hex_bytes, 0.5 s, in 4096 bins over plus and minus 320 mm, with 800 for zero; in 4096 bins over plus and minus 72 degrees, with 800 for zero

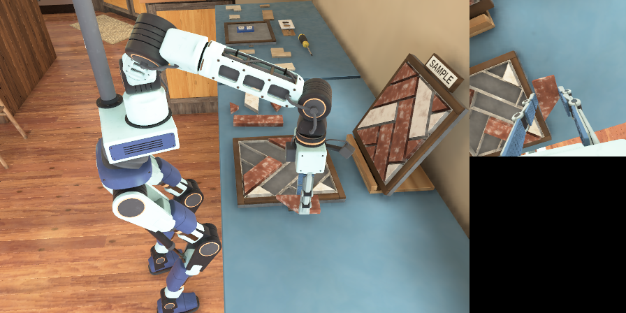R 150 674 655, 0 100 0, -4 0 -100, 51. Base. Camera 1609, -2 63 77, 100 3 0

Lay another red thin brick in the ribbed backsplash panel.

6435057C67FA7FBA6FB52800800800
